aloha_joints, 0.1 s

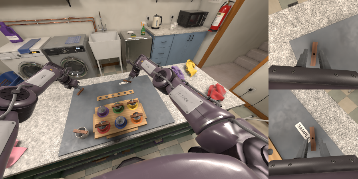R joints 84 3 -134 12 -29 54 -96, 766 -144 54, 26 42 -87, 84 -55 -1, 29. L joints 90 15 -134 23 -42 40 -83, 756 290 55, 30 -16 -94, -44 -90 1, 29. Torso joints 749. Base. Camera 136 -20 599, 65 -18 -74, -26 -96 0
[1.565, 0.257, -2.332, 0.404, -0.742, 0.700, -1.450, 0.27, 1.459, 0.054, -2.347, 0.214, -0.500, 0.934, -1.681, 0.26, 0.749, 0.000, 0.000, 0.000]

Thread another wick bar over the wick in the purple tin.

[1.565, 0.256, -2.333, 0.404, -0.741, 0.699, -1.448, 0.27, 1.457, 0.054, -2.349, 0.211, -0.493, 0.934, -1.676, 0.26, 0.749, 0.000, 0.000, 0.000]
